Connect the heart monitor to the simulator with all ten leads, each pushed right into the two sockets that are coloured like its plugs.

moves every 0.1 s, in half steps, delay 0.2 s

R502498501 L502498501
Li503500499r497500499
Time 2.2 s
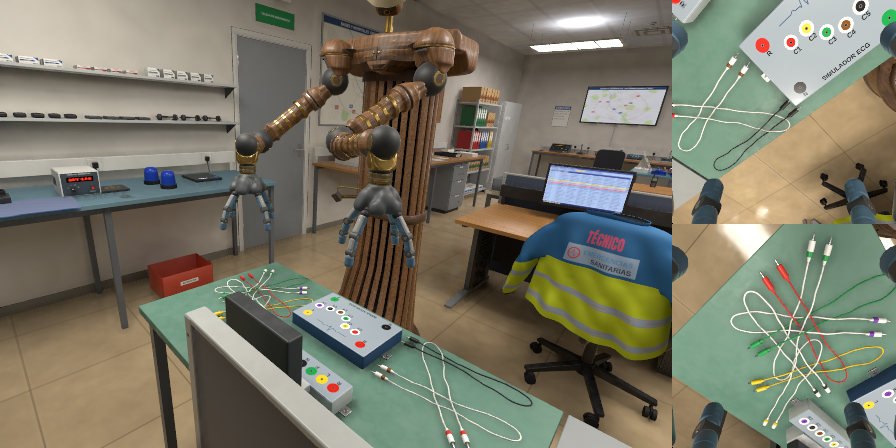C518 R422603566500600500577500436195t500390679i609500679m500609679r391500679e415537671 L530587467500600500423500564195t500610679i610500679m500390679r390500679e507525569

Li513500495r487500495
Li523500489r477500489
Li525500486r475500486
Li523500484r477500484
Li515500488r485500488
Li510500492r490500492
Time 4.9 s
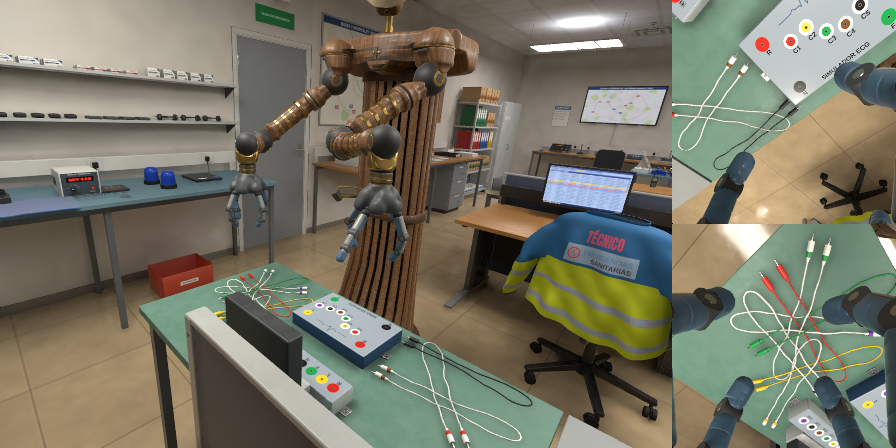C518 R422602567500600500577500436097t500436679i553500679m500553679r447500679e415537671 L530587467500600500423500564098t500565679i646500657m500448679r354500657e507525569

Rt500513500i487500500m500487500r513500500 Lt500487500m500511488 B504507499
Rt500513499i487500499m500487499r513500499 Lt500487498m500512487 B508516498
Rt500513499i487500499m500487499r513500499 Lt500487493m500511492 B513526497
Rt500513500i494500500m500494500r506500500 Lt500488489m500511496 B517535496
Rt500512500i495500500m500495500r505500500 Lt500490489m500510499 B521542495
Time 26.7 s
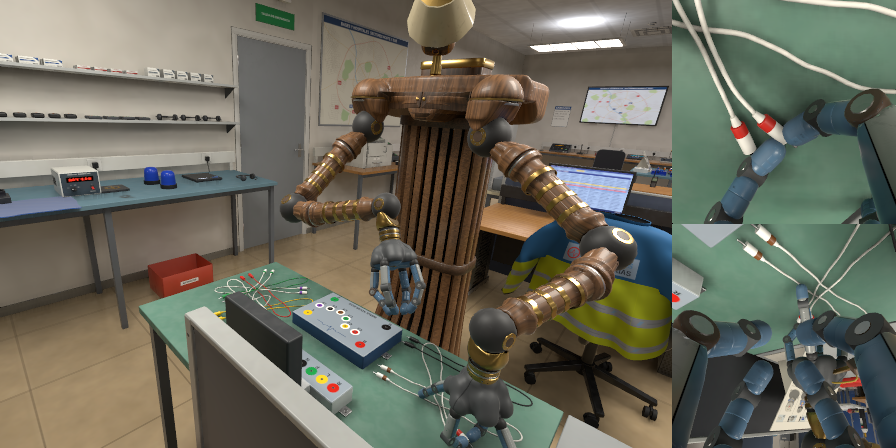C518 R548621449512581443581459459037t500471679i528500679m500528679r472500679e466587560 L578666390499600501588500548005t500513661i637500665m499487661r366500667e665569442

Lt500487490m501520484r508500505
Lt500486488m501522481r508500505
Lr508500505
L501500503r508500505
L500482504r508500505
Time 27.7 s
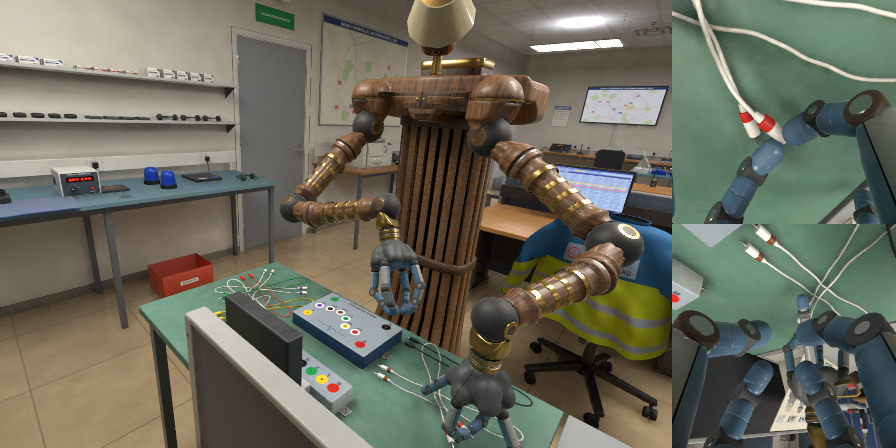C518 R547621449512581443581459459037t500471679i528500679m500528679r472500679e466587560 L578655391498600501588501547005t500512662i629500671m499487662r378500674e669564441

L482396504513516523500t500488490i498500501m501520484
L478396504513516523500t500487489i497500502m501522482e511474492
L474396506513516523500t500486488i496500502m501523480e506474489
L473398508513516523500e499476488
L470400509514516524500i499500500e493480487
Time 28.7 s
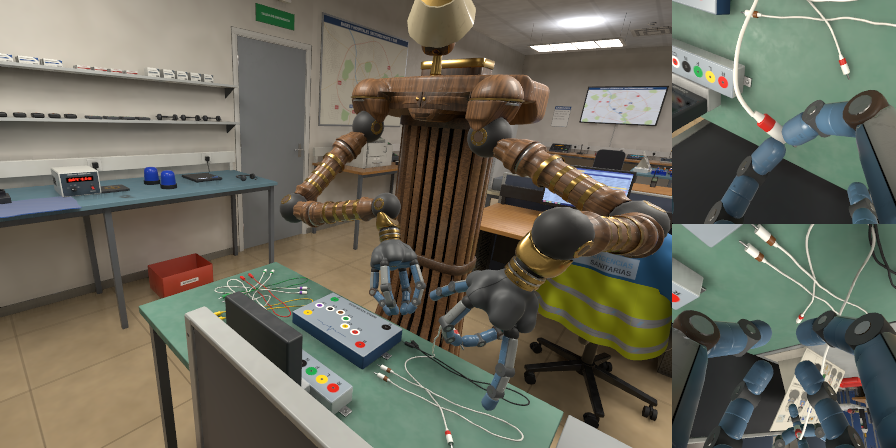C518 R548621449512581443581459459037t500471679i528500679m500528679r472500679e466587560 L564600394463589526592531525005t500512662i621500675m499487663r385500677e673551436

L477398508513514523500i498500501e476484480
L478396506513516523500e473480479
L481396506513516523500e470482479
L483396507513514523500e470480479
L485396506513514523500e469478478
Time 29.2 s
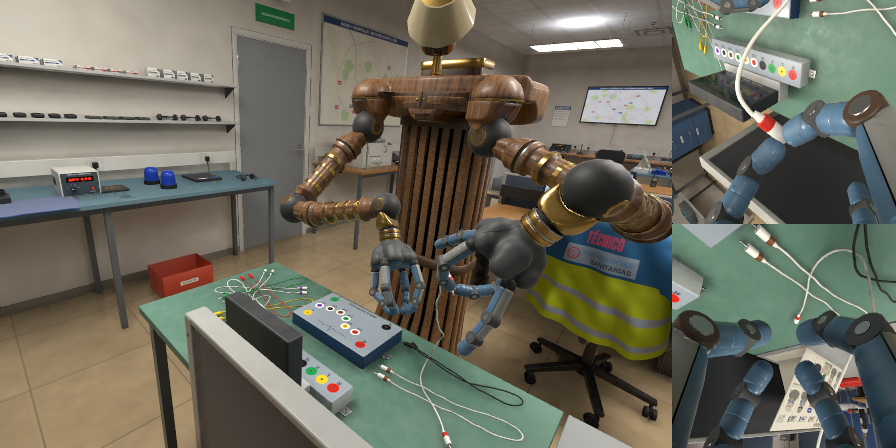C518 R548621449512581443581459459037t500471679i528500679m500528679r472500679e466587560 L557572395451576542587547516005t500512662i619500676m499487663r385500677e668545432

L488394505513516523500e466480479
L488394505513516523500e466476479
L487394507513516523500e462472477
L489396508513514523500e463476480
L489396508513514523500e459476480
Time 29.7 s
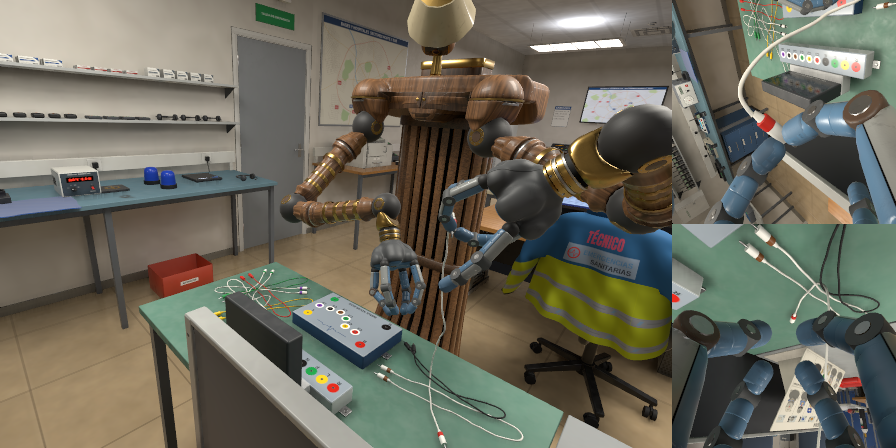C518 R548621449512581443581459459037t500471679i528500679m500528679r472500679e466587560 L554543396444560556577563510005t500512662i618500676m499487663r385500677e660538426

L490394506513516523500e454474480
L489394508513516523500e454468480
L489396508513514523500e451468478
L489394508511514522500e449468481
L488396509511514522500e448468483
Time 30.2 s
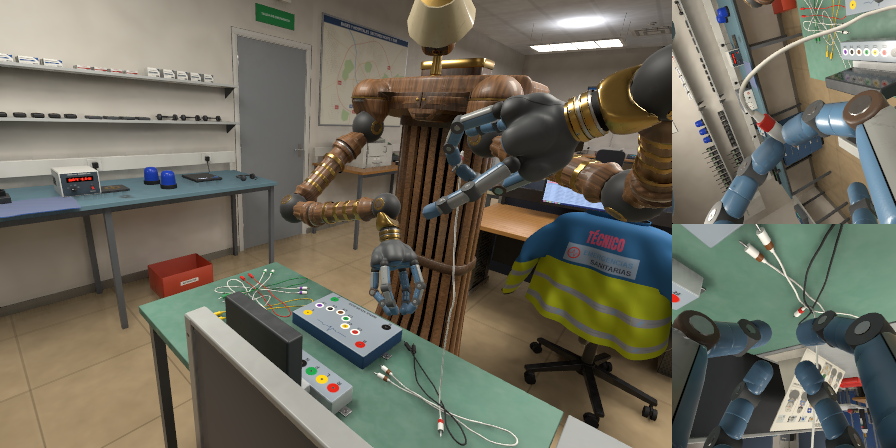C518 R547621449512581443581459459037t500471679i528500679m500528679r472500679e466587560 L551515398442542570564576508005t500512662i618500676m499487663r385500677e651530421

L488396509513514523500e448462483
L491398509512514520500
L493400508511512517500
L495416509
L497434505503502504500e475460496
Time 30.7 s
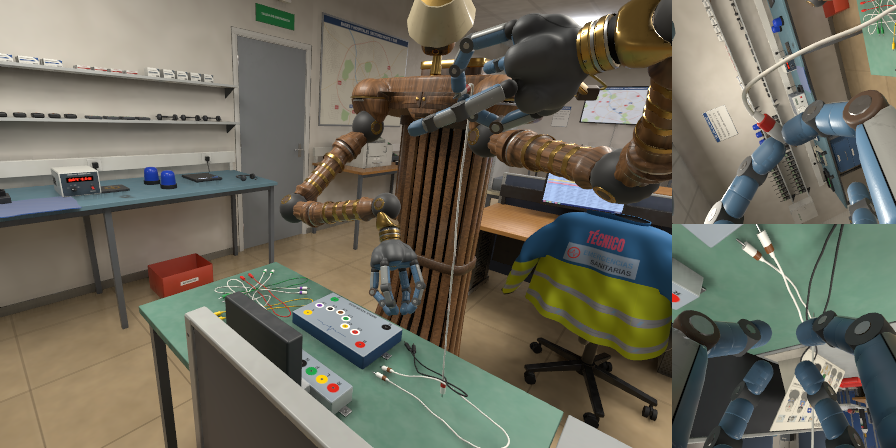C518 R548621449512581443581459459037t500471679i528500679m500528679r472500679e466587560 L549486399445524580550586508005t500512662i618500676m499487663r385500677e638519417

Re499498497 L500460504e486472497
Le491490500
Lt500487489i499500500m501521481
Lt500491493i498500501m501516487r502500501
Lt500494495i497500501m501511491
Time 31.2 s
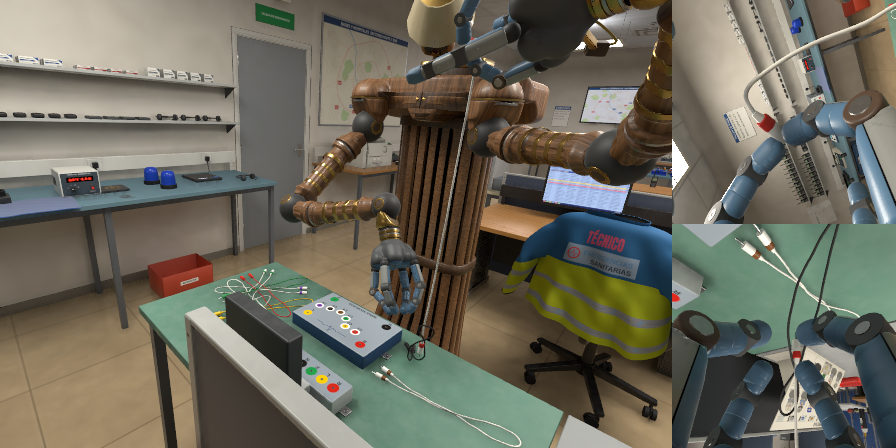C518 R548621449512581443581459459037t500471679i528500679m500528679r472500679e466586560 L548475400446521582548587509005t500512662i618500676m499487663r385500677e636514417

Lr501500501
L498496508
Lr499500500
hold
R501498503
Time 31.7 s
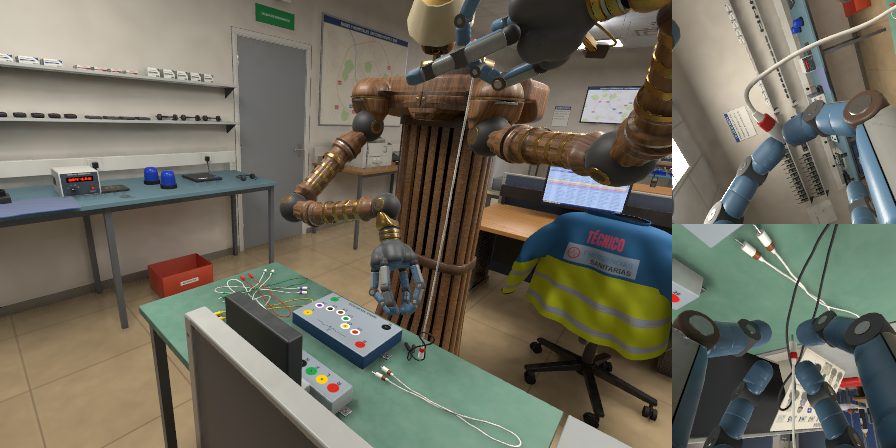C518 R547621449512581443581459459037t500471679i528500679m500528679r472500679e466586560 L548475400446521582548587509005t500512662i615500678m500487663r386500678e636514417

hold
hold
hold
hold
hold
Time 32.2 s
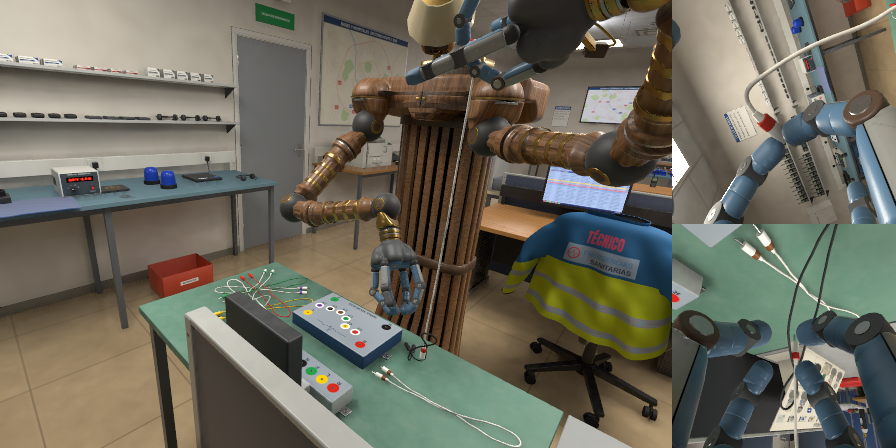C518 R548621449512581443581459459037t500471679i528500679m500528679r472500679e466586560 L548475400446521582548587509005t500512662i615500678m500487663r386500678e636514417

L499474506
L499450506
L501434507
L501426507e477440501
L499422506e473434504
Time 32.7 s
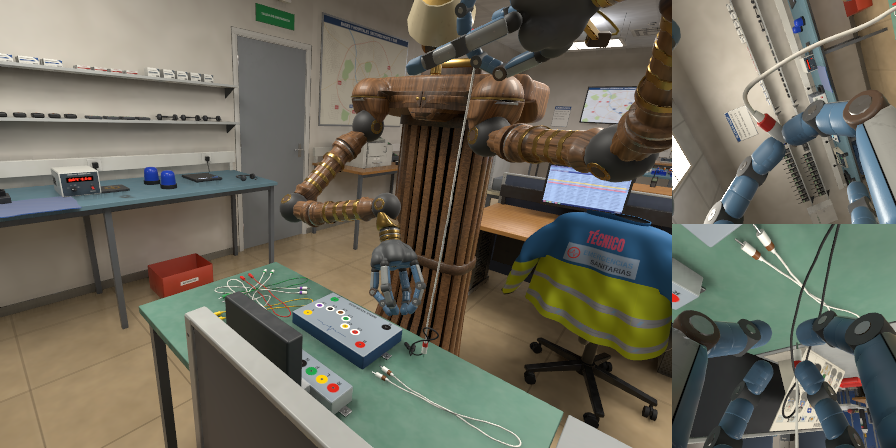C518 R548621449512581443581459459037t500471679i528500679m500528679r472500679e466586560 L548468400446521582548587509005t500512662i615500678m500487663r386500678e633508417

L500440504t500494496m500511491r499500499e473452504
L500532504t500493495i501500499m500512490e503528499
L500630504t500492494m500515488e530604496
L503668499t500490492m500517486e536630501
L502610501t500489491m500519484e518584505
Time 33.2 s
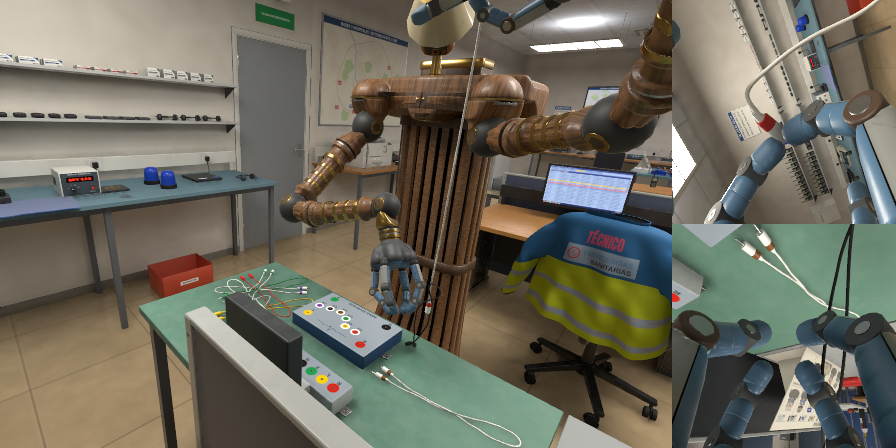C518 R547621449512581442581459459037t500471679i528500679m500528679r472500679e466587560 L547463401446522582548587508005t500512662i615500677m499487663r385500677e634509417

L500528504t500487490m500521482e499520502
L499424511t500486488m500523479e478442495
L499350511t500487489i499500500m500521481e456388497
L499328511t500490492i499500501m500518485r501500501e444364502
L499390506t500488490m501520483e458412507
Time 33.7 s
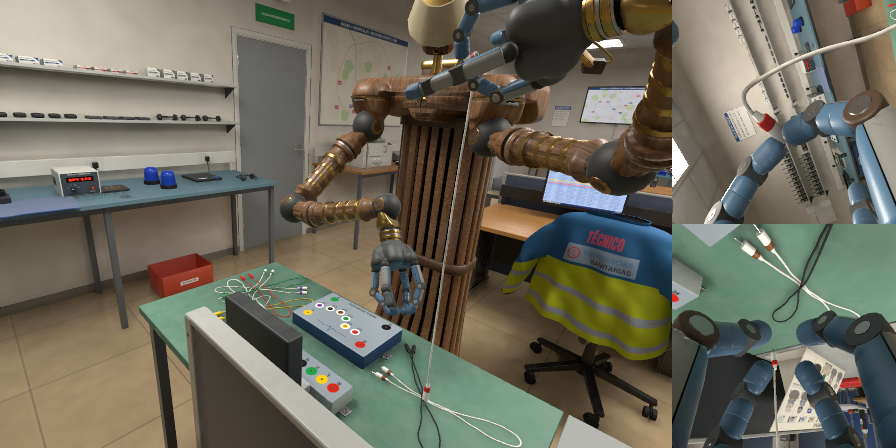C518 R548621449512581443581459459037t500471679i528500679m500528679r472500679e466587560 L548471399446520582547588510005t500512662i616500677m499487663r385500677e634508417

L501472503t500487489m501522481e483478502
L503572499t500486488m500523479e515562494
L503644499t500489491i499500500m500519484e537616495
L502668501t500491493i498500500m500516487r501500500e537626499
L500612504t500489492i499500500m501518485e517582502
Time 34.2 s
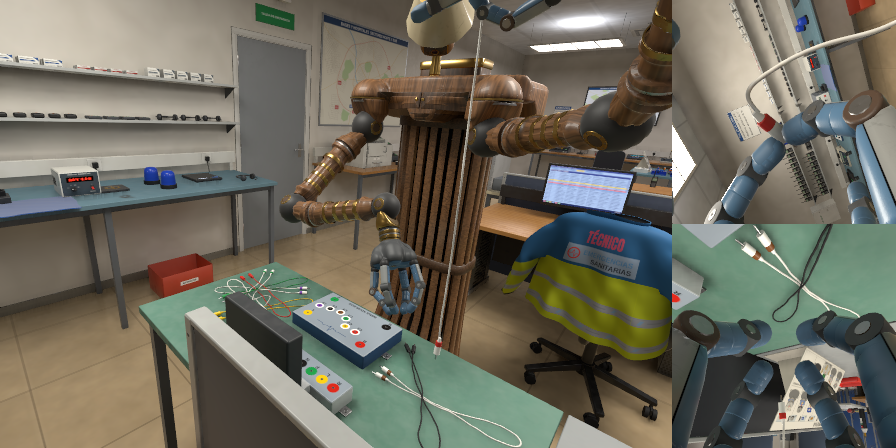C518 R548621449512581443581459459037t500471679i528500679m500528679r472500679e466587560 L548463400446521582548587509005t500512662i615500678m499487663r385500678e634509417

L498532508t500488490i501500500m501520483r499500500e497524501
L497432510t500486489m500522481e480448496
L500356509t500487489r499500500e460386494
L501326507e444362502
L501382507t500486488m501523479e456406506
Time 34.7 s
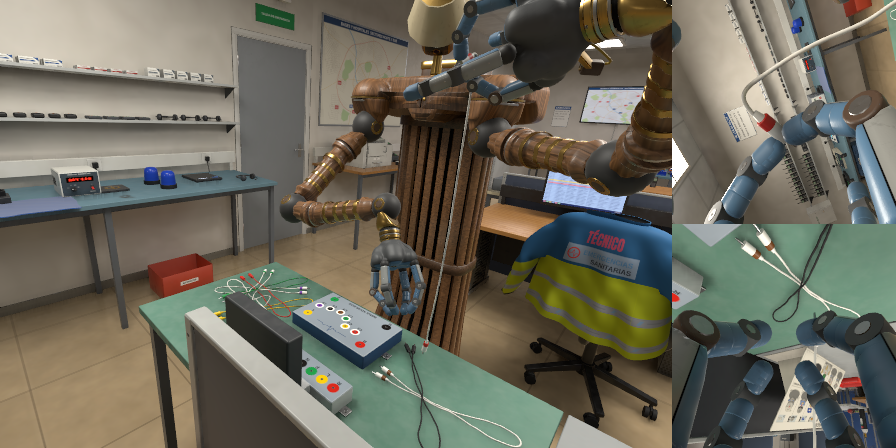C518 R547621449512581443581459459037t500471679i528500679m500528679r472500679e466587560 L548472400446520582547588510005t500512662i615500678m499487663r385500678e634508417

L500458504
L501520498i500500499
L503554499t500489491i499500500m500519484r501500500
L501574503t500492494i497500501m500514489r503500501e518562496
L501578507t500493494i499500501r501500500e519564499
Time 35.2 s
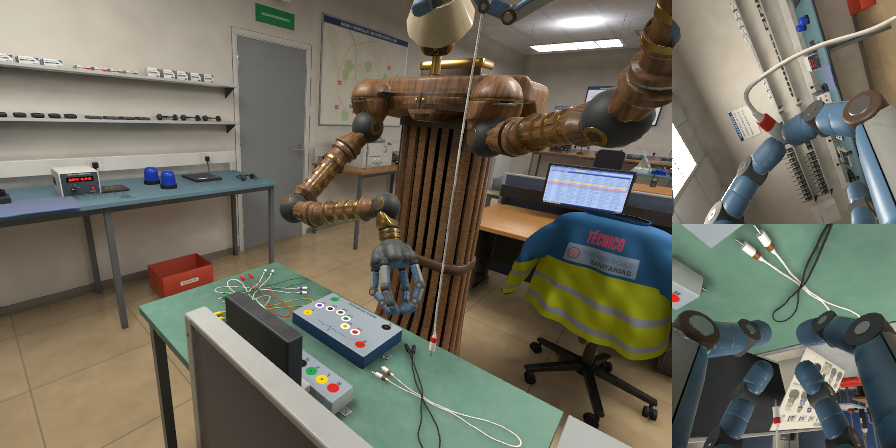C518 R548621449512581443581459459037t500471679i528500679m500528679r472500679e466587560 L548456400446521582548587509005t500512662i614500678m499487663r385500678e631501417

Re501502498 L501570507t500491493i501500500m501516487e514554499
L499554506t500489491m501518485r498500499e507538499
L500530504t500488490m501520483
hold
Lt500490491m500517485
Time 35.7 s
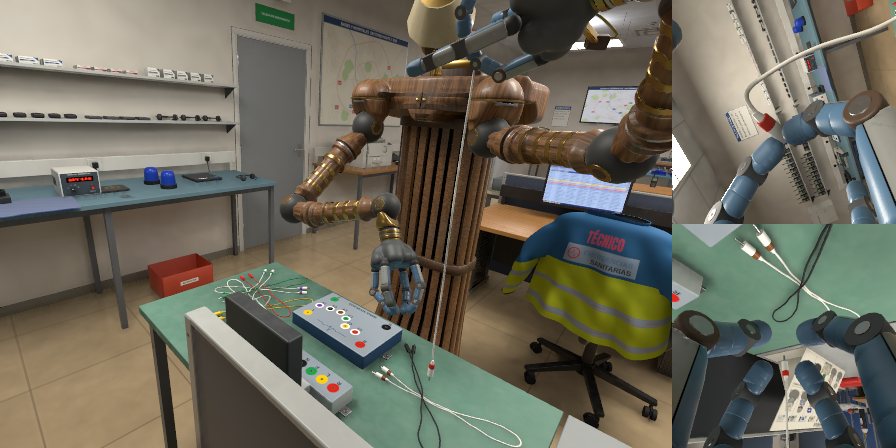C518 R548621449512581443581459459037t500471679i528500679m500528679r472500679e466587560 L548474400446520582547588509005t500512662i614500678m499487663r386500678e636514417

Lt500494495i499500500m500512490r501500501
Lm501511491r501500500
Li500500499r501500500
Li501500499r499500499
hold
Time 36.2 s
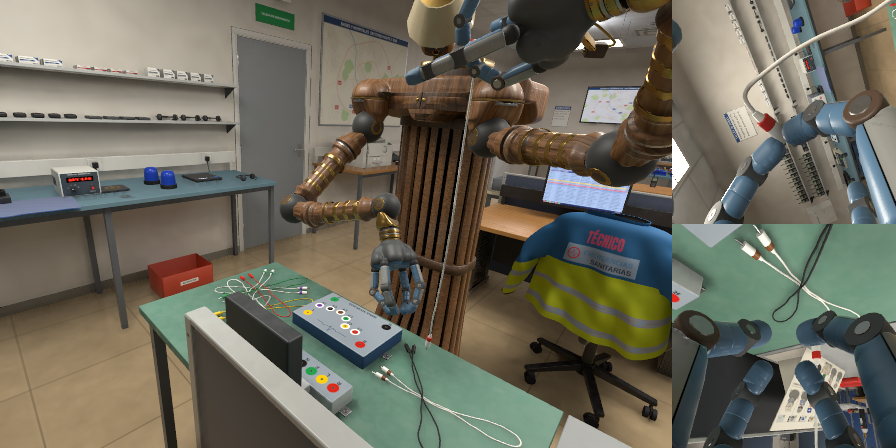C518 R548621449512581443581459459037t500471679i528500679m500528679r472500679e466587560 L548475400446521582548587509005t500512662i613500678m499487663r386500678e636514417

hold
hold
hold
hold
hold
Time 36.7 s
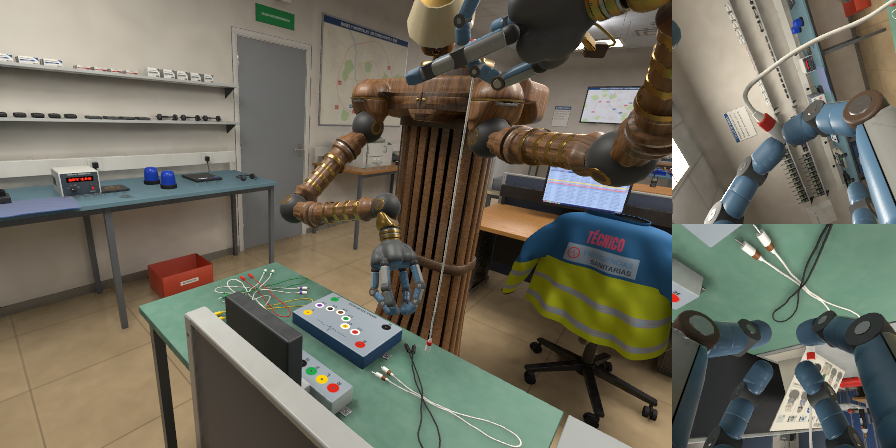C518 R548621449512581443581459459037t500471679i528500679m500528679r472500679e466587560 L548475400446521582548587509005t500512662i614500677m500487663r385500677e636514417

hold
hold
hold
hold
hold
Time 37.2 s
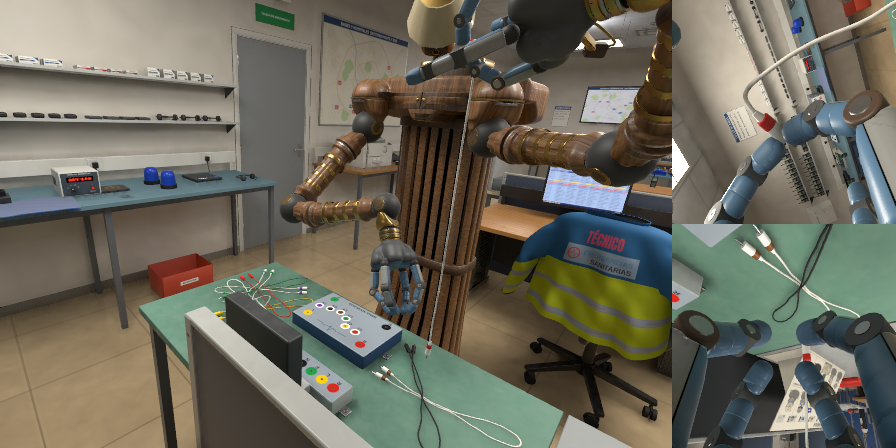C518 R548621449512581443581459459037t500471679i528500679m500528679r472500679e466587560 L548475400446521582548587509005t500512662i614500677m500487663r385500677e636514417

hold
hold
hold
hold
hold
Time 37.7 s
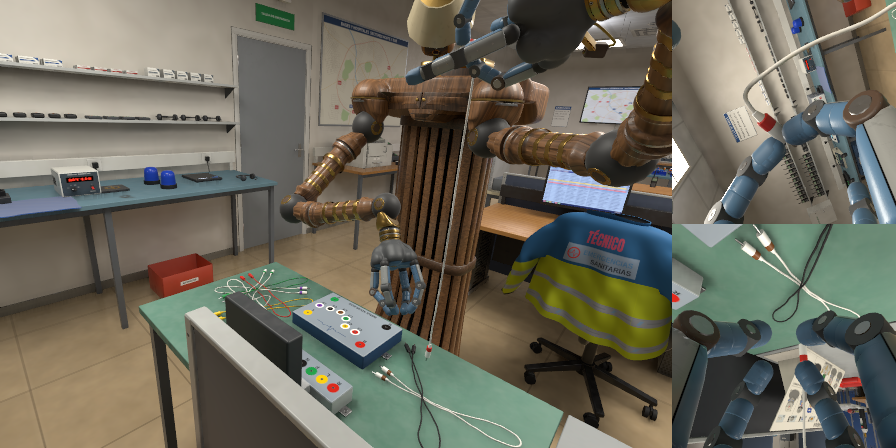C518 R548621449512581443581459459037t500471679i528500679m500528679r472500679e466587560 L548475400446521582548587509005t500512662i614500677m500487663r385500677e636514417

hold
hold
hold
hold
hold
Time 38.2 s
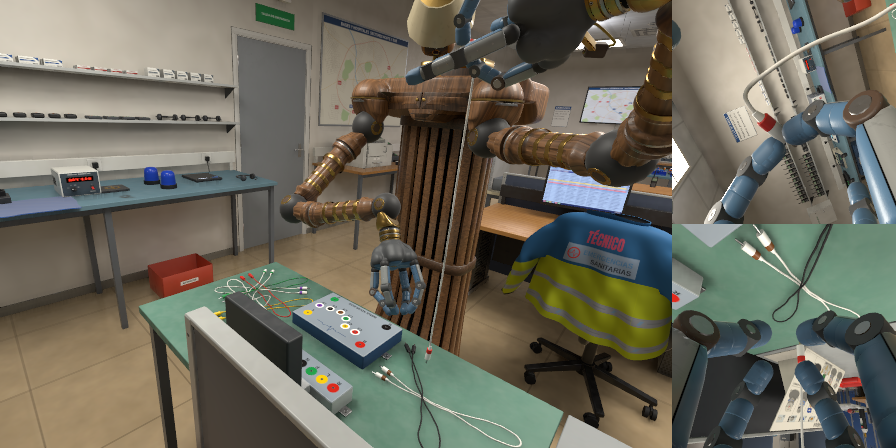C518 R548621449512581443581459459037t500471679i528500679m500528679r472500679e466587560 L548475400446521582548587509005t500512662i614500677m500487663r385500677e636514417

hold
hold
hold
hold
hold
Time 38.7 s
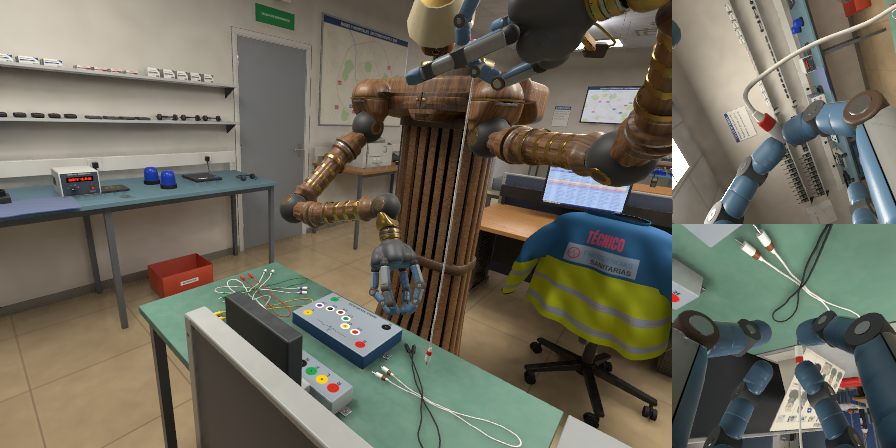C518 R548621449512581443581459459037t500471679i528500679m500528679r472500679e466587560 L548475400446521582548587509005t500512662i614500677m500487663r385500677e636514417

hold
hold
hold
hold
hold
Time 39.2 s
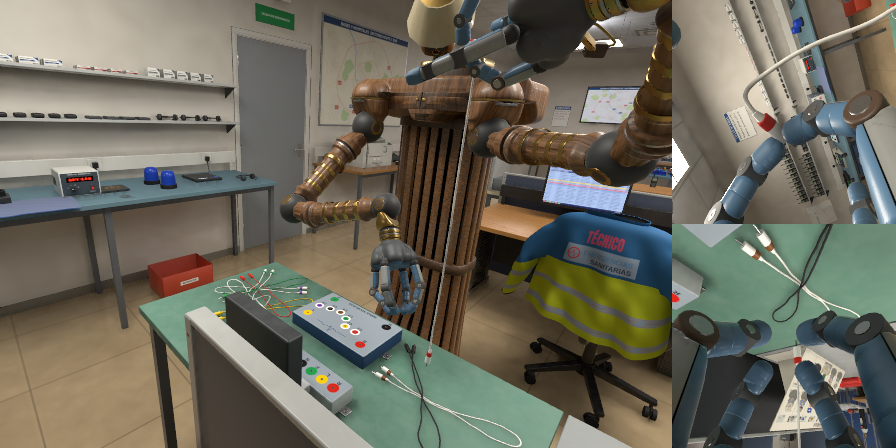C518 R548621449512581443581459459037t500471679i528500679m500528679r472500679e466587560 L548475400446521582548587509005t500512662i614500677m500487663r385500677e636514417

hold
hold
hold
hold
hold
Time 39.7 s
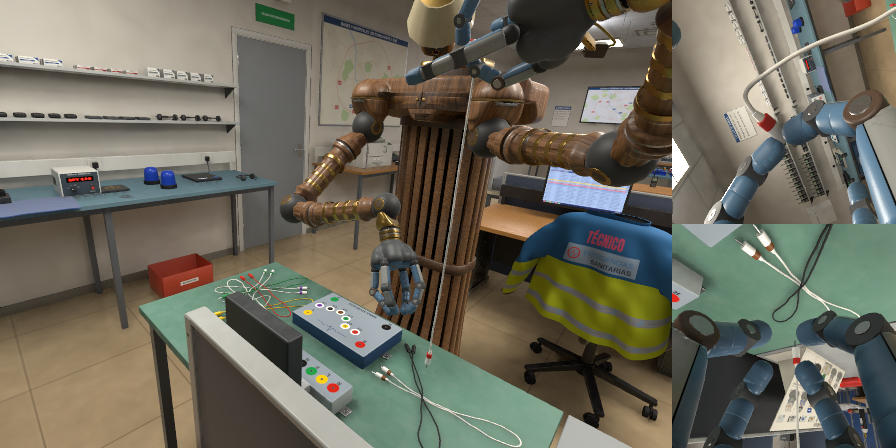C518 R548621449512581443581459459037t500471679i528500679m500528679r472500679e466587560 L548475400446521582548587509005t500512662i614500677m500487663r385500677e636514417

hold
hold
hold
hold
hold
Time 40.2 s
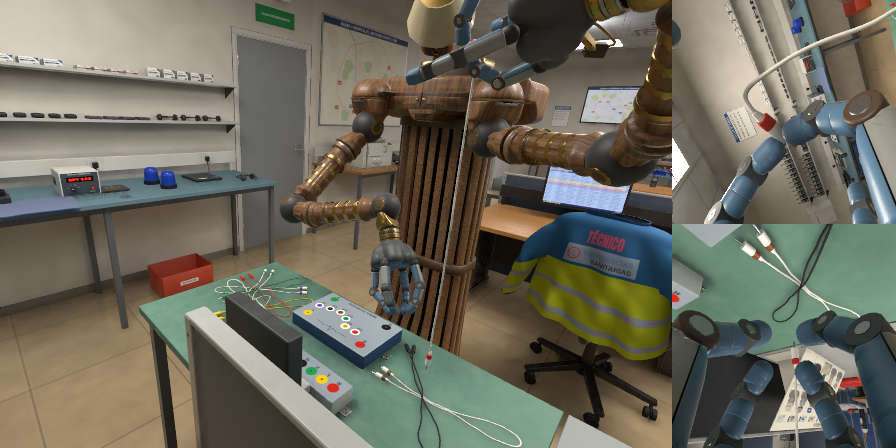C518 R548621449512581443581459459037t500471679i528500679m500528679r472500679e466587560 L548475400446521582548587509005t500512662i614500677m500487663r385500677e636514417

hold
hold
hold
hold
hold
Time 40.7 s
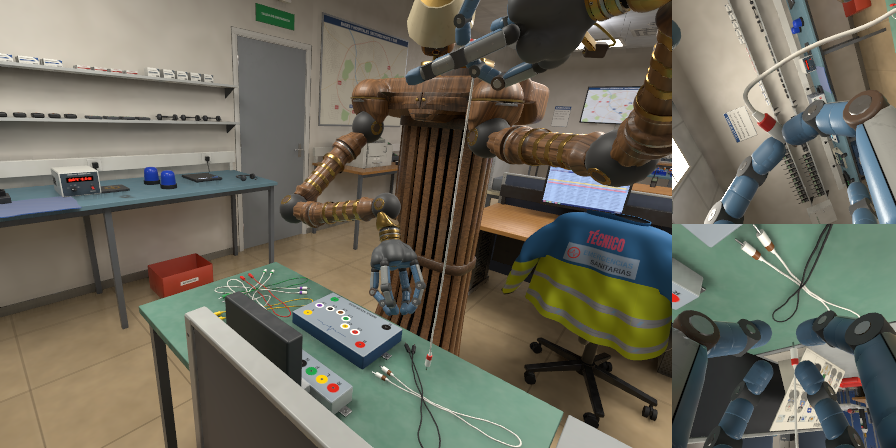C518 R548621449512581443581459459037t500471679i528500679m500528679r472500679e466587560 L548475400446521582548587509005t500512662i614500677m500487663r385500677e636514417

hold
hold
hold
hold
hold
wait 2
